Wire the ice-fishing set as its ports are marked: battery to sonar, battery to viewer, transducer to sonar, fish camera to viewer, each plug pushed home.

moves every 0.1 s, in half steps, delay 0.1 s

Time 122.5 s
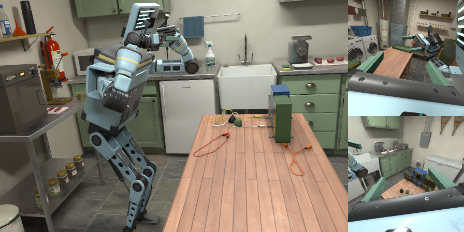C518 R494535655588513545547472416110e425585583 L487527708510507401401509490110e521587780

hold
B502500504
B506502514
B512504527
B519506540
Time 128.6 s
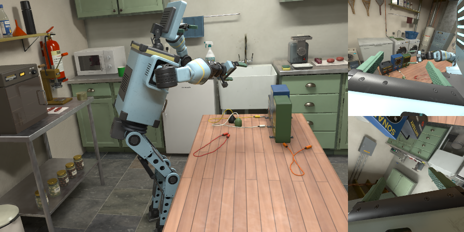C518 R582590679578531554441564549110e482567598 L523527769565507424424509436110e510587847

R468592432505532553500e463476504
R460584439505530550500e467480506
R453576445505526547500e470482506
R448568452505524544500e471484504
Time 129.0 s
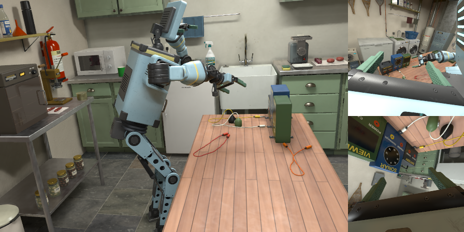C518 R574609665572558538435538566110e474562599 L523527769565507424424509435110e510587847

R447560459504522540500e477484507
R448552466505520536500e477486507
R450542472506518533500e478486506
R453534478504514529500e481486506
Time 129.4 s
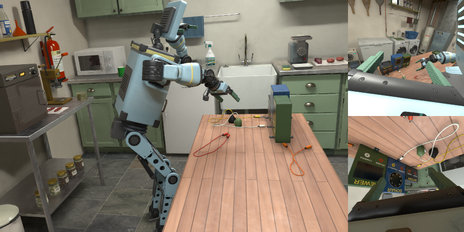C518 R562621656558576530439517577110e468559600 L523527769565507424424509435110e510587847

R457530482504512526500e486490505
R464524487503510521500e487492504
R472518490504508516500e493496504
R478514493504506513500
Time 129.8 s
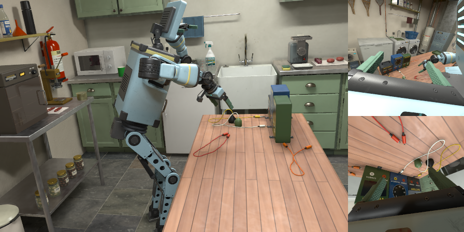C518 R554626652547584527443505582110e464557601 L523527769565507424424509435110e510587847

R485506495502504509500
R492504497
hold
hold
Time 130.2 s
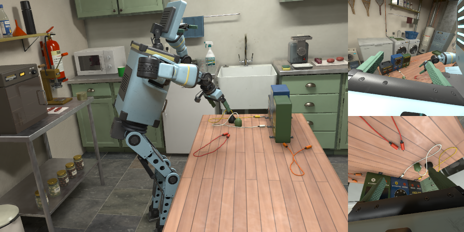C518 R551629651542586527446500584110e463556601 L523527769565507424424509435110e510587847

R504530502499500501460
R507562505500502503460
R510588505500502503460
R511596503499500501460e557538486
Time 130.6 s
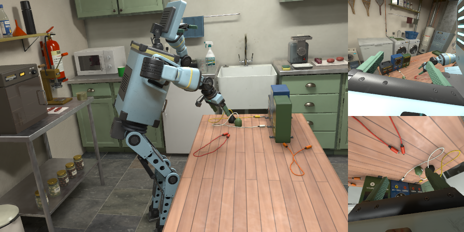C518 R552637652542587527446500584088e467557600 L523527769565507424424509435110e510587847

R508586503499500501460
R506562503499500501464
R501534501
hold
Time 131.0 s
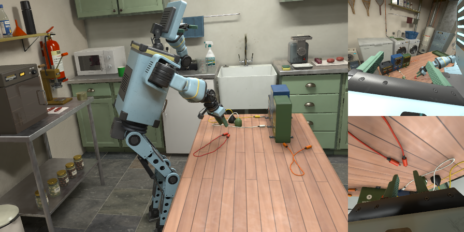C518 R553653652541588526446500584037e478564598 L523527769565508424424509435110e510587847

hold
hold
hold
R500520503500506500496
R500542506500512500494
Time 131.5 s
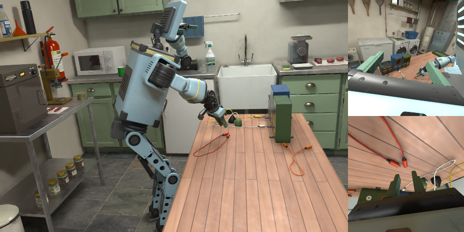C518 R553654652541588526446500584030e479565598 L523527769565507424424509435110e510587847

R501554507500512500500
R503552506500508500500
R503542503
R503528503
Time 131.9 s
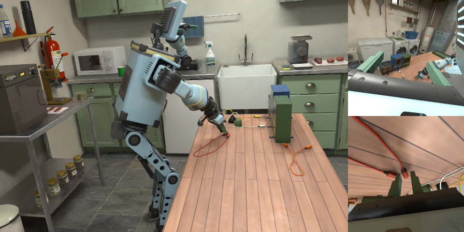C518 R553666654543588522453501588024e485571598 L523527769565508424424509435110e510587847

R501514501
hold
R503506497
hold
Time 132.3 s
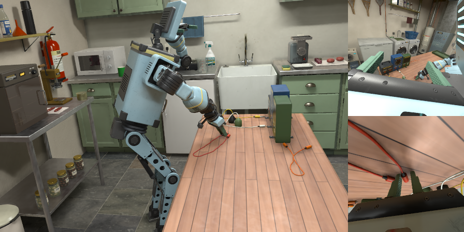C518 R553668654543587522453501588024e487573598 L523527769565507424424509435110e510587847

hold
R504504499499500501476
hold
hold
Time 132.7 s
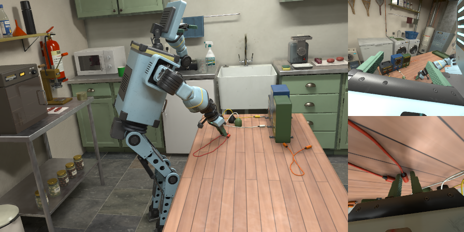C518 R553668654542588522453501588016e487573598 L523527769565507424424509435110e510587847

hold
hold
hold
R500476497500504500500
R497444494500506500500
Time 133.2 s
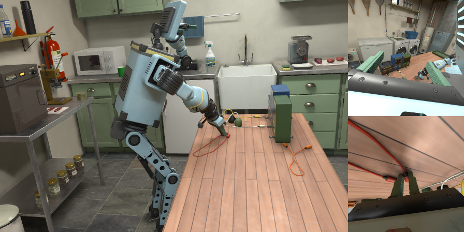C518 R553668654542588522453501588014e487573598 L523527769565507424424509435110e510587847

R496416498501508499500e449468500
R501404504499510499500e453474502
R532416520500518500500
R562442538500524500500
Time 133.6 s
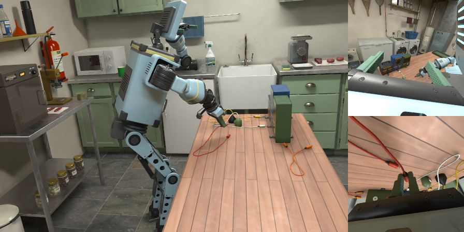C518 R553652654544588519459501591014e478567598 L523527769565507424424509436110e510587847

R584470551500526500500
R591490555500528500500
R591498555500528500500
R591500555500526500500
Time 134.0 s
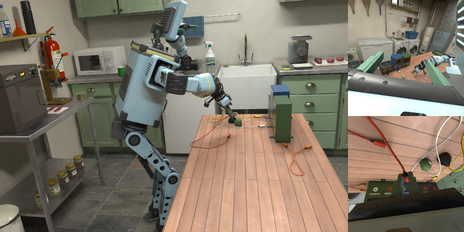C518 R569644664547588510477501597014e497577599 L523527769565508425424509435110e510587847

R592500557500526497500
R592500557500528497500e609546563
R592504554500528500500e601536570
R593512548500526500500e590530572
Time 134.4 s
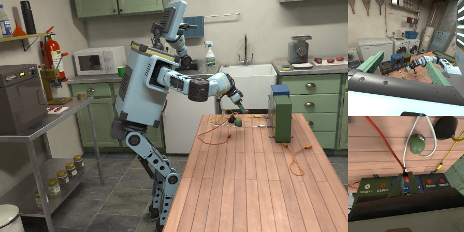C518 R589644676549587500497501600014e522589611 L523527769565508425424509435110e510587847

R586536535499524499500
R577550519499522499500
R557556503500516500500
R536548495500510500500
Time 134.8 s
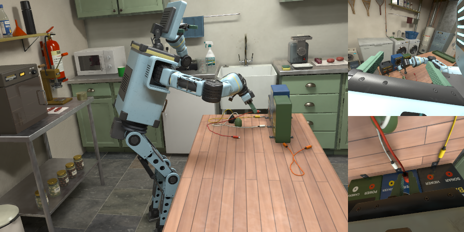C518 R607650684548587490516502599014e538596626 L523527769565508424424509435110e510587847

R516528494
R504510496
hold
hold
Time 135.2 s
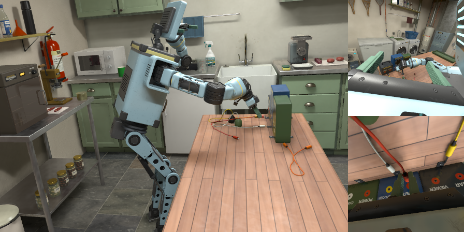C518 R612657684547587488520502598014e540599629 L523527769565507424424509435110e510587847

hold
hold
R517500498
R533498494500502497500
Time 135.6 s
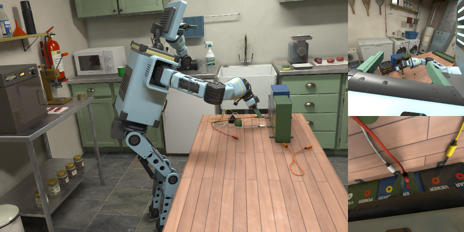C518 R612657684547587488520502598014e540599629 L523527769565507424424509435110e510587847

R536498495
R530498494
R524498494
R520500495
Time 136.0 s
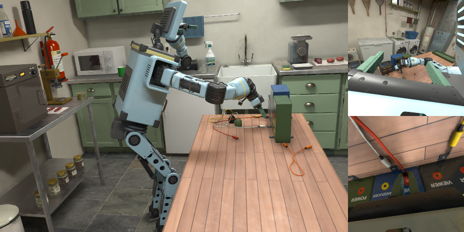C518 R620657682548587488521502598014e542600632 L523527769565507424424509435110e510587847

R520500495500500497500
R524500494499500496500
R530500494
R531500493
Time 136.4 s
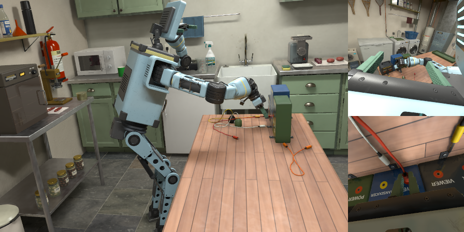C518 R622657682548587487521502598014e543600633 L522527769565507424424509435110e510587847

R529500493
R529500493500500492500
hold
hold
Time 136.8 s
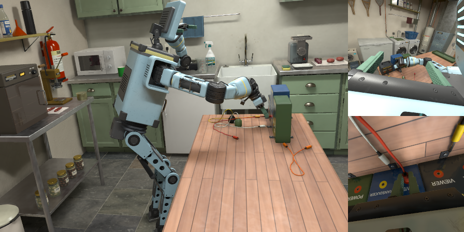C518 R622657682547588488521503598014e543600634 L522527769565507424424509435110e510587847

R516500496
R507500499e496494493
R501500501
R497500503
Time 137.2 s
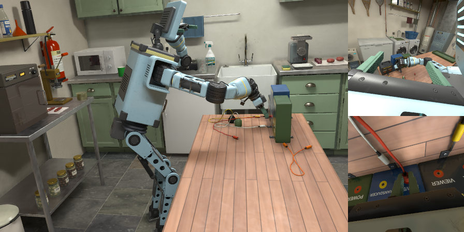C518 R622657682548587487521502598014e543599633 L523527769565507424424509435110e510587847

hold
hold
R497500503500498500516
hold
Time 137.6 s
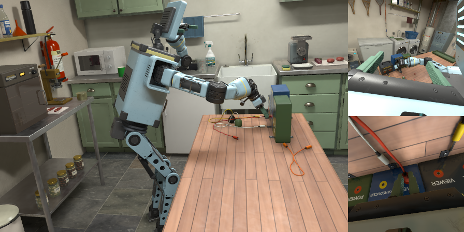C518 R622657682550586487521502598014e543599633 L523527769565507424424509435110e510587847

R497500503500500500500
R499500499
hold
hold
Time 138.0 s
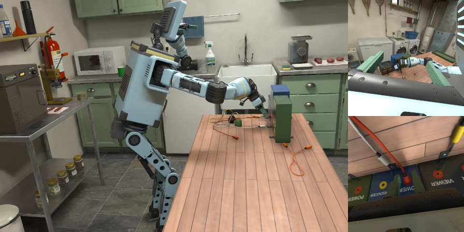C518 R621657682550586487521502598030e543599633 L523527769565507424424509435110e510587847

hold
R481476503500502500500
R462454505500506500500
R439442493500514500500
R422450474501522501500
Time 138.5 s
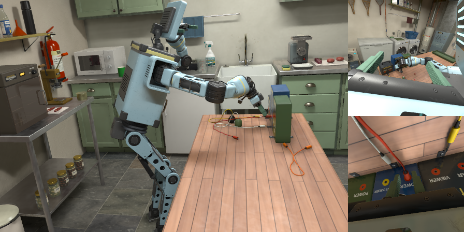C518 R618652683550586487523502597030e542598631 L523527769565507424424509435110e510587847

R414468454500528503500
R415486437500530503500e454478450
R417498427500532503500
R417502424501534501500
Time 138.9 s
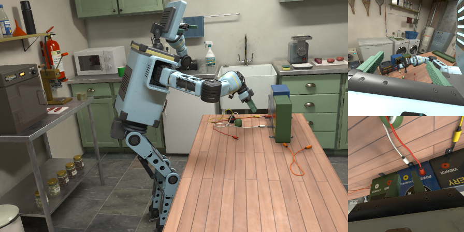C518 R601644674546586478541502591030e534593621 L523527769565507424424509436110e510587847

R416504425501534501500
R417502424499534501500
R417502424499534501500
R420506427501534501500
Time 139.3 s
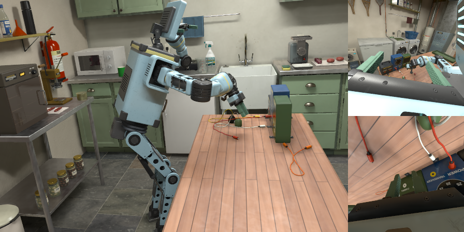C518 R585644659540586469560502580030e521589610 L523527769565507424424509436110e510587847

R423520430501534501500
R433534439500532503500
R461548463500526503500
R488552487500516500500
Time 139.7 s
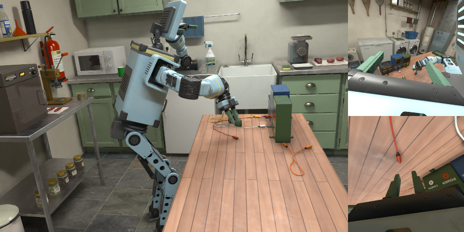C518 R567648642529586459579502561030e508583603 L523527769565507424424509436110e510587847

R500534500500506500500
hold
hold
hold
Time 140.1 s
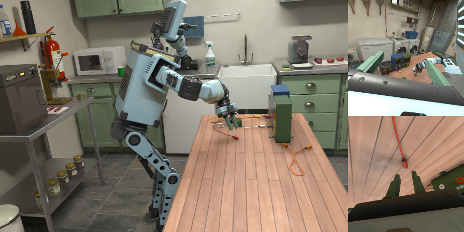C518 R565655640526586457584502555030e509584603 L523527769565508424424509435110e510587847

R501532501500502500500
R503562500500504500500
R503564497
R503548494
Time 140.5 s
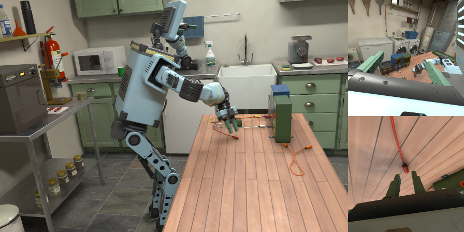C518 R565661640525586456584502554030e511587604 L523527769565507424424509435110e510587847

R502526496
hold
hold
hold
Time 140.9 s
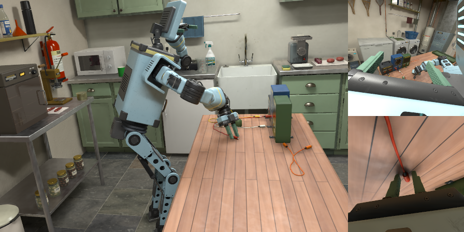C518 R566667639526586456585502553030e512589605 L523527769565507424424509435110e510587847

R500504500501500501471
hold
hold
hold
hold
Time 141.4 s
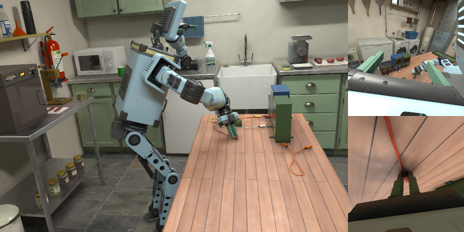C518 R566667640526586456585502553014e512589605 L523527769565507424424509435110e510587847

hold
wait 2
R497474503499498501500
R495442507499496501500
R498412513500494500500
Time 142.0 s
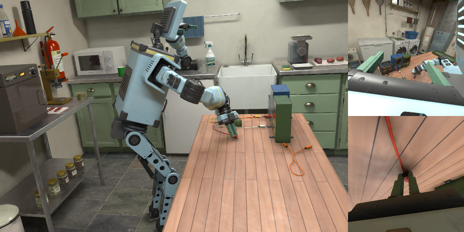C518 R565664640526586456584503554013e511588605 L523527769565508424424509435110e510587847

R500400521500492500500
R514402539500488500500
R530414557500486500500
R542430570500484500500e562512530
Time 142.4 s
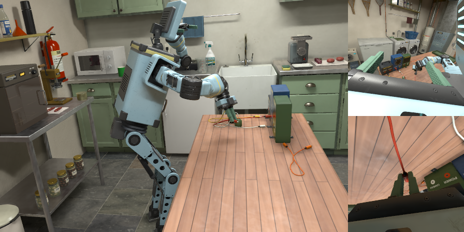C518 R567643646529586459580502560013e510584604 L523527769565507424424509435110e510587847

R550442579500482500500e575512540
R555446588500480500500
R552454590500480500500
R549470593500480500500
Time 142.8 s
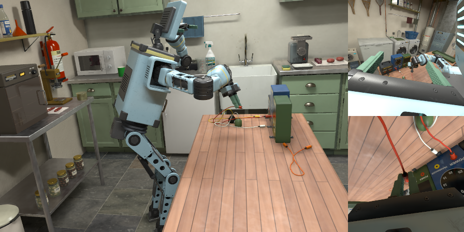C518 R578631664534587463571503570013e525587613 L523527769565507424424509435110e510586847

R548478597500478500500
R543490601500480500500e569502573
R539500602500480500500e562492574
R539504602500480497500e556492576
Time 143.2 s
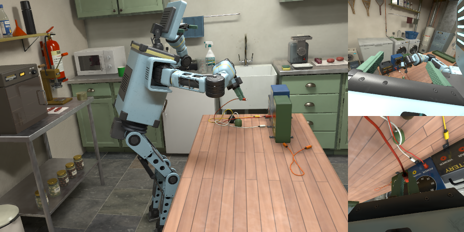C518 R587627685538587468560503580013e541589628 L523527769565508424424509435110e510587847

R538504604501480499500e550486576
R539506605501480499500e544486579
R542506602501480499500e539494581
R547520593500478500500e530506575
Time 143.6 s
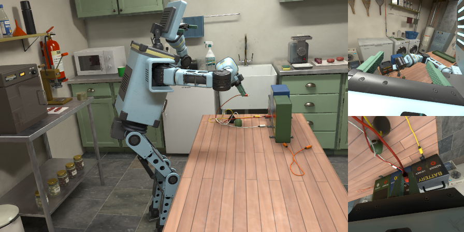C518 R595628708543586475547502588013e552587645 L523527769565507424424509435110e510587847

R554538580500478500500e522516566
R563558551501478499500e511524542
R566578521501478499500e501540518
R567588499501482499500
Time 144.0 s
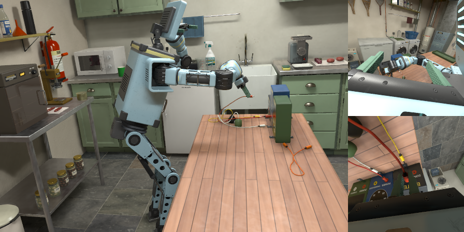C518 R607638723546587482532503595013e557589659 L523527769565507424424509435110e510587847

R563588492501486499500
R550574490501488499500
R534556490500492500500
R519530494500496500500
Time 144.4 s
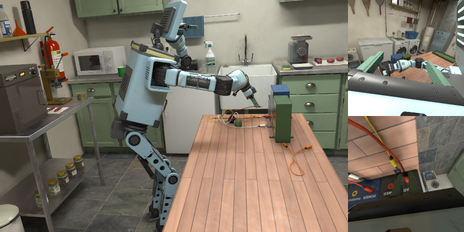C518 R619655722548587487522502597013e556598662 L523527769565508424424509435110e510587847

R507510496
hold
hold
R499500499
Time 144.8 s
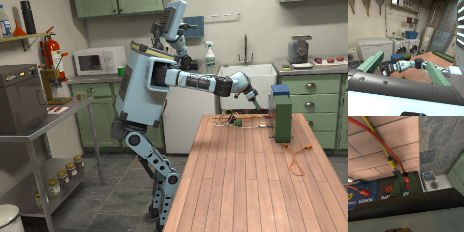C518 R621657722548587488521502598013e556600662 L523527769565507424424509435110e510587847

hold
R509500498
R524498494
R534498493500500497500
R531498493
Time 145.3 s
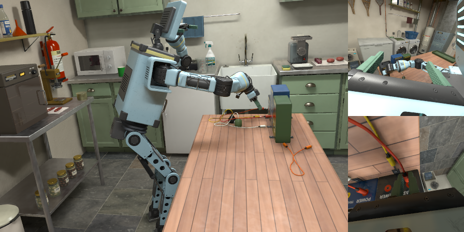C518 R624657721548587487521502598013e556600663 L523527769565507424424509435110e510587847

R524498494
R520498495
R520498495500500497500
R523500493
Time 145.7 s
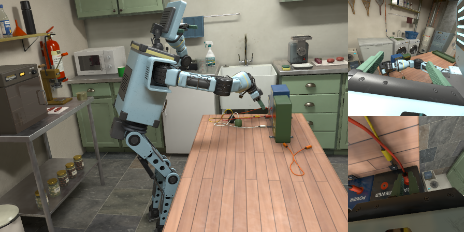C518 R628657720548587488521502598013e556599665 L522527769565507424424509435110e510587847

R527500491
R532500490499500496500
R527500491
R527500491
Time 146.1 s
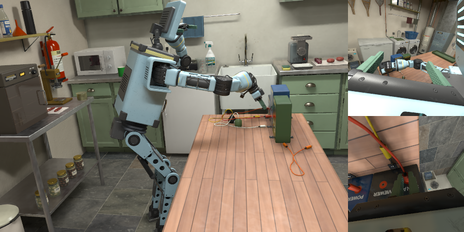C518 R630657720548587488521503598014e557599667 L522527769565507424424509435110e510587847

hold
hold
hold
R514500495
R506500497e499494493
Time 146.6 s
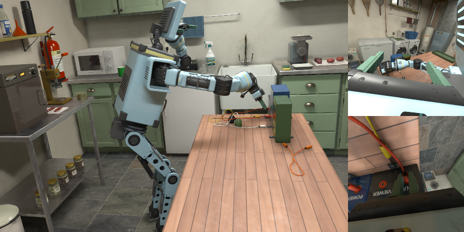C518 R630657720547587488521503598013e557599667 L522527769565507424424509435110e510587847

R501500499
R497500500
R497500500500502497500
hold
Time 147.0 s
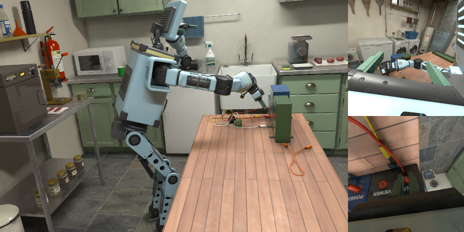C518 R630657720550586488521502598013e557599666 L523527769565507424424509435110e510587847

hold
R496500498500500500516
hold
hold
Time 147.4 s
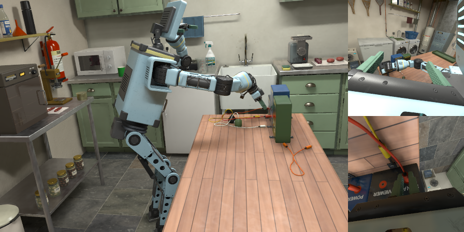C518 R630657720550585487521502598015e557599665 L523527769565507424424509435110e510587847

hold
hold
hold
R483476505500498500500
R462452505500494500500
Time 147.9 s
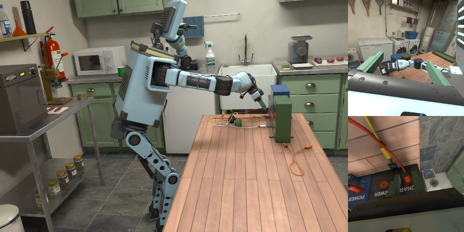C518 R630657720550585487521502598029e556599665 L523527769565507424424509435110e510587847

R443440487500488500500
R430446461501480501500
R429464434501474501500e463474391
R436482415500472503500
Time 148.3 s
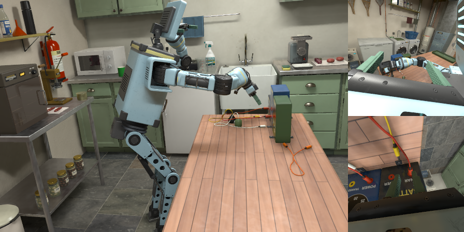C518 R619646717551585492512501599029e554595653 L523527769565507424424509436110e510587847

R439494407500472503500
R442496404501470501500
R442498404500470503500
R442496404500470503500
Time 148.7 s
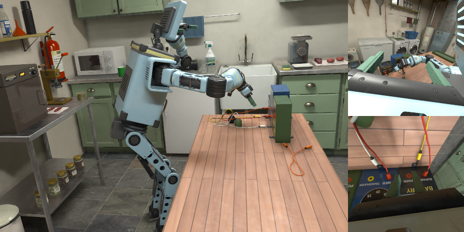C518 R606643697551586504491501600029e541591628 L523527769565507424424509436110e510587847

R442496404501472501500
R444496405501472501500
R444496405499472501500
R442496404499472501500
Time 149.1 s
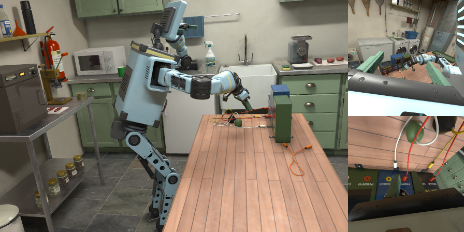C518 R593642676547587515470500595029e519585608 L523527769565507424424509436110e510587847

R444496405499470501500
R445496404500470500500
R445496404500472500500e400474480
R445498407499472501500e410482487
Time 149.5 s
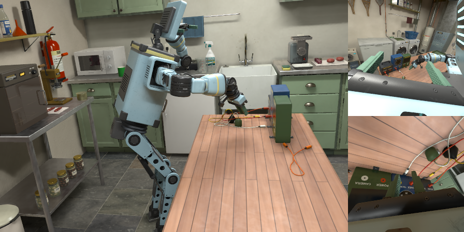C518 R581641655542587525450500586029e496578599 L523527769565507424424509436110e510587847

R455498424499476501500
R469498445499482501500
R483498472499490501500
R495500491
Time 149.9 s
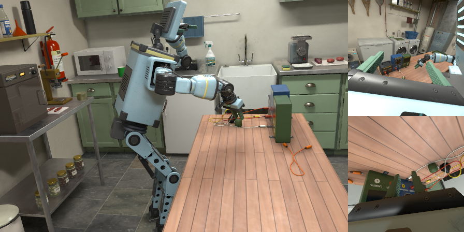C518 R572640639536588532436499577029e481574597 L523527769565507424424509436110e510587847

hold
hold
hold
B499497501
